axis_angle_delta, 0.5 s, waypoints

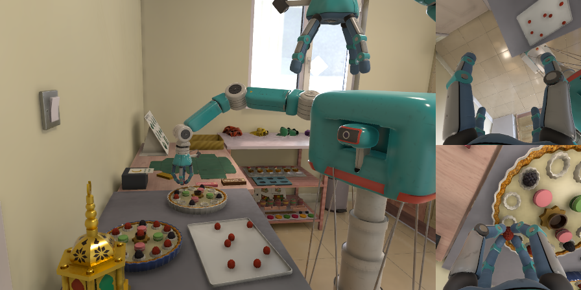R 477 -560 833, 0 0 -100, 52 86 0, 17, tips 0 -15 123, 14 0 123, 0 15 123, -15 0 123. L 523 219 1297, 0 0 -100, 0 -100 0, 126, tips 0 73 123, 73 0 123, 0 -73 123, -73 0 123. Base. Camera 952 605 1272, -47 -85 -21, -88 48 2

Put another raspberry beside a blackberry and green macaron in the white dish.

right position: 0.0 0.1 -1.8; rotation: -0.45 0.13 0.88 0.2; gripper: 0.2; thumb: 0.0 0.3 -0.1; index: -0.5 0.0 -0.2; middle: 0.0 -0.5 -0.2; ring: 0.5 0.0 -0.2
left position: 0.0 0.0 0.0
